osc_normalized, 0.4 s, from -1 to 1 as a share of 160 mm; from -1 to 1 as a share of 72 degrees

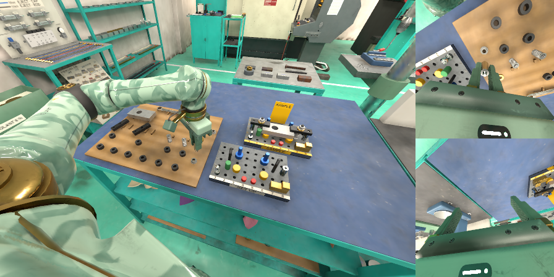R 533 -305 1059, 48 0 -87, 0 100 0, 110. L 427 263 948, 0 1 -100, 38 92 0, 17. Base. Camera 156 44 1324, 59 38 -71, 54 -84 0

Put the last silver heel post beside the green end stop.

[0.000, 0.000, 0.000, 0.000, 0.000, 0.000, -1.00, 0.213, -0.420, -0.078, 0.000, 0.000, 0.000, 1.00, 0.000, 0.000, 0.000]
